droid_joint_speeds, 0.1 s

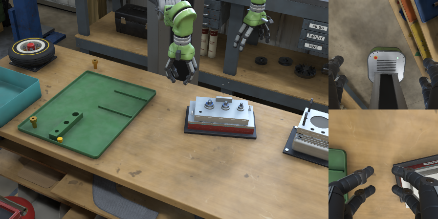R joints 25 -9 46 78 116 154 52, 446 -361 124, 2 1 -100, 78 63 2, 28, tips 19 -23 147, 18 22 147, -18 23 147, -18 -22 147. L joints -26 -37 79 67 126 141 -118, 385 47 135, 0 0 -100, 0 -100 0, 126, tips 18 74 147, 18 -74 147, -18 -74 147, -18 74 147. Torso joints 787. Base. Camera 1544 -1163 984, -67 45 -60, 54 84 2

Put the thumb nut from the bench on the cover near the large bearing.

[0.60, -0.09, 0.15, -0.07, 0.04, -0.04, -0.57, 0.77, 0.000, 0.000, 0.000, 0.000, 0.000, 0.000, 0.000, 0.000, 0.000, 0.000, 0.000, 0.000, 0.00, -0.02, 0.00, 0.02, 0.00, 0.00, 0.00, 0.00, 0.000, 0.000, 0.000, 0.000, 0.000, 0.000, 0.000, 0.000, 0.000, 0.000, 0.000, 0.000, 0.000, 0.000, 0.000, 0.00]
